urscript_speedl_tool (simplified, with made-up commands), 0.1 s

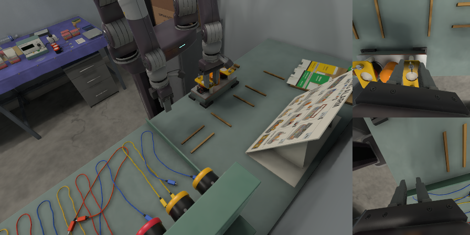R -112 518 514, 0 100 0, 53 0 -85, 27. L 92 508 630, 0 100 0, -89 1 -46, 37. Base. Camera 618, -10 75 65, 99 13 0

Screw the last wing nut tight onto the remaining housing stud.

right: speedl(in_tool([0.000, 0.000, 0.000, 0.00, 0.00, 0.00]), a=5)
right: rq_move(183)
left: speedl(in_tool([-0.002, 0.003, -0.006, 0.00, -0.01, -1.00]), a=5)
left: rq_move(153)
set_base([0.000, 0.000, 0.00])
